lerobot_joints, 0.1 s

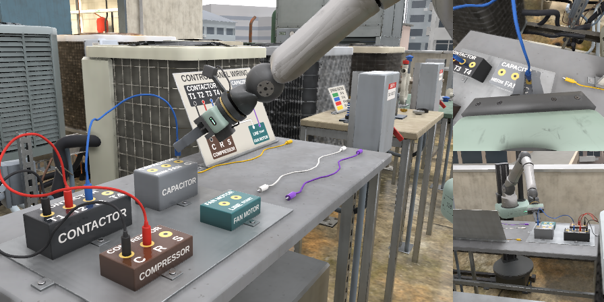R joints -21 37 -26 101 3 -5 16, 739 -21 118, 77 -17 -61, -22 -98 0, 11. Torso joints 498. Base. Camera 641 851 328, 0 -97 -25, -100 0 1
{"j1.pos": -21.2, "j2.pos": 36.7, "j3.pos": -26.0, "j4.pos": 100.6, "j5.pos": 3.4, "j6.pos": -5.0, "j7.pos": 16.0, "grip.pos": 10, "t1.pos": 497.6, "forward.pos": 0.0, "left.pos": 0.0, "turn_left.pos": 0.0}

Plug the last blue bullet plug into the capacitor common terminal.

{"j1.pos": -20.6, "j2.pos": 37.7, "j3.pos": -25.2, "j4.pos": 100.9, "j5.pos": 3.3, "j6.pos": -6.3, "j7.pos": 16.1, "grip.pos": 0, "t1.pos": 497.6, "forward.pos": 0.0, "left.pos": -0.1, "turn_left.pos": 0.0}
